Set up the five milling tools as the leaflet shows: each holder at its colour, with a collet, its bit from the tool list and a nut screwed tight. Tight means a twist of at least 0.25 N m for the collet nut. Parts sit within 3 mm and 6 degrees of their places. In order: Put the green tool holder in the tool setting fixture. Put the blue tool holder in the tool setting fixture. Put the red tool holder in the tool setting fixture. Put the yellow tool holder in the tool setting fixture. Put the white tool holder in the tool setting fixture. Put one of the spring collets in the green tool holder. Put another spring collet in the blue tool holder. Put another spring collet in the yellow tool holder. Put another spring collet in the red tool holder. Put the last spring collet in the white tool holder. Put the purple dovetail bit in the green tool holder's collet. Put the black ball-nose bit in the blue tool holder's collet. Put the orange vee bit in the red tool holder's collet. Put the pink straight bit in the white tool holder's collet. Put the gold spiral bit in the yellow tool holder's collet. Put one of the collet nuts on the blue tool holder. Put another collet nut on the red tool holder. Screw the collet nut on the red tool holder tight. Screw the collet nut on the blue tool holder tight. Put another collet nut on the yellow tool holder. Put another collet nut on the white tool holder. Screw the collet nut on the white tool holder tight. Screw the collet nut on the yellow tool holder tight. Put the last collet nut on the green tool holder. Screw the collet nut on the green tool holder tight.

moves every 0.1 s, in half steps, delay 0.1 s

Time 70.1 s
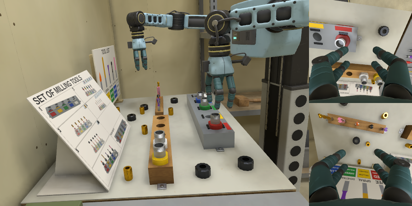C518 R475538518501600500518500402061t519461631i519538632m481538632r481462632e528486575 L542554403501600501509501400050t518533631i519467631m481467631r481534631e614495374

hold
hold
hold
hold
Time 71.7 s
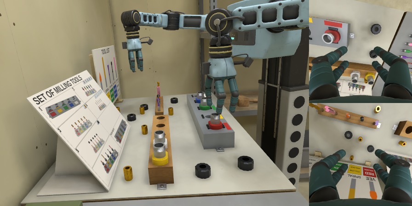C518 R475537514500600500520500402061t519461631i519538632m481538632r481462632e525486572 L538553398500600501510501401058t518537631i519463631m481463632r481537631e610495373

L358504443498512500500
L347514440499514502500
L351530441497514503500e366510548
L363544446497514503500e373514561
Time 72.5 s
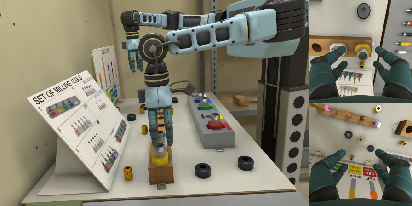C518 R475537514500600500520500402061t519461631i519538632m481538632r481462632e525486572 L496567382501600502496502400060t518538631i519462631m481462631r481538631e572501388

L493532496
L500514500
hold
hold
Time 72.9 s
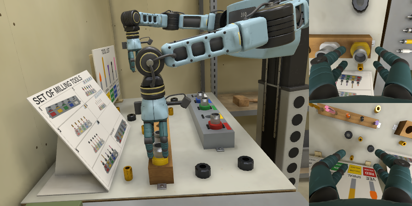C518 R475537514500600500520500402061t519461631i519538632m481538632r481462632e525486572 L495572381500600500496500400060t518538631i519462631m481462631r481538631e570503390

hold
L504506501t500495500i500505500m500505500r500495500
L507516502500500502500
L507526502t500495500i500505500m500505500r500495500
L505530503t500495500i500505500m500505500r500495500
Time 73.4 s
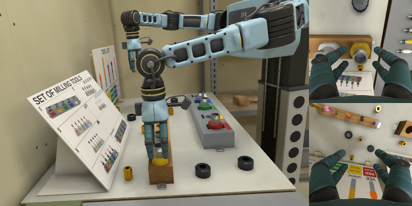C518 R475537514500600500520500402061t519461631i519538632m481538632r481462632e525486572 L495574381500600500496500400053t518534631i519465631m481465631r481535631e571504389

L504530501t500495500i500505500m500505500r500495500
L504524501t500495500i500505500m500505500r500495500
L502514501t500495500i500505500m500505500r500495500
Lt500495500i500506500m500505500r500494500
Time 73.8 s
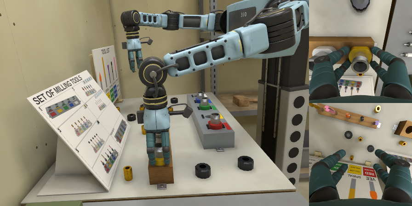C518 R475537514500600500520500402061t519461631i519538632m481538632r481462632e525486572 L495579381500600500496500400041t518528631i519471631m481471631r481529631e570506390

Lt500494500i500506500m500505500r500494500
Lt500499500i500500499m500500499r500494500
Lt500493498i500511497m500510498r500490497
Lt500481493i500529489m500529490r500472489
Lt500472488i500542479m500541480r500460479
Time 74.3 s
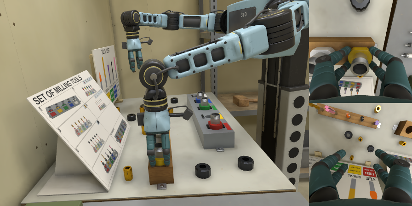C518 R475537514500600500520500402061t519461631i519538632m481538632r481462632e525486572 L495579381500600500496500400034t519524631i519474631m481474631r481524631e570506390

L503494503t500478491i500535485m500534485r500468485
L503480503i500534485
L503462503
L502436501t499476490i500538481m500537482r500464482
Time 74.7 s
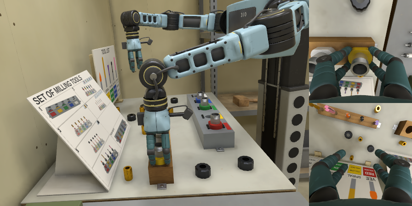C518 R475537514500600500520500402061t519461631i519538632m481538632r481462632e525486572 L495577381500600500496500400033t519523630i519475631m481475631r481523631e571506389

L505418505t499473488i500541477m500540478r500461478
L514408515t499471486i500545474m500544474r500457474
L525410533
L547426562e542470469
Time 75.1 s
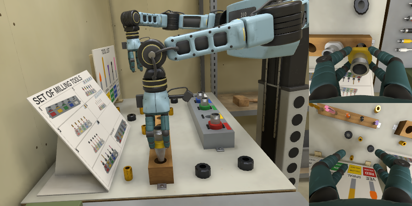C518 R475537514500600500520500402061t519461631i519538632m481538632r481462632e525486572 L498562384499600500496500400032t520523630i519475631m481475631r481523631e575500386

L567444594r500458475e551472464
L586464621
L598480634
L603492639
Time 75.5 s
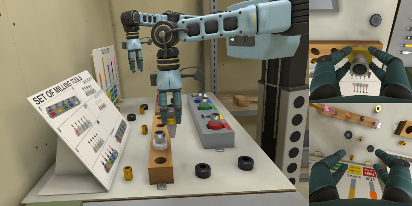C518 R475537514500600500520500402061t519461631i519538632m481538632r481462632e525487572 L510557401499600499496499400032t520523630i519475631m481475631r481523631e584497380

L604498641
L602502643
L602504643
L602504641
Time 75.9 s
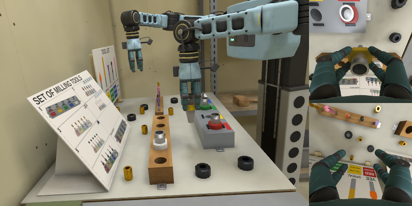C518 R475537514500600500520500402061t519461631i519538632m481538632r481462632e525487572 L527557425499600499496499400032t520523630i519475631m481475631r481523631e588498378

L601506637e467504517
L589512622e461506518
L575522603e455512526
L551528570e468518519
